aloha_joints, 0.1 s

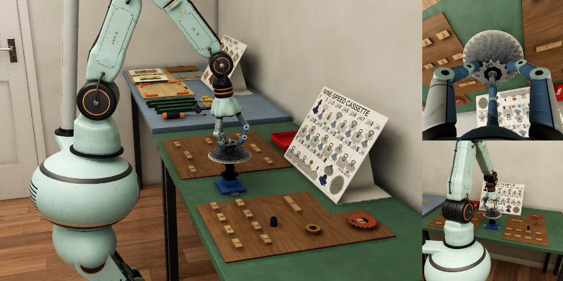R joints 21 9 128 1 31 -52, 351 -144 158, 8 -7 -99, 85 52 3, 56, tips 0 -35 147, 31 18 146, -32 19 146. Torso joints 291. Base. Camera -362 -1550 718, 40 86 -33, 91 -42 -1
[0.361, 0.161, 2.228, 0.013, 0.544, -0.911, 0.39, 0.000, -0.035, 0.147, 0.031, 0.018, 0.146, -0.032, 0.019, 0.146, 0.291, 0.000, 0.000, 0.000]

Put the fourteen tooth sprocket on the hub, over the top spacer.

[0.361, 0.164, 2.225, 0.007, 0.546, -0.880, 0.29, 0.000, -0.032, 0.146, 0.029, 0.016, 0.146, -0.029, 0.017, 0.145, 0.291, 0.000, 0.000, 0.000]
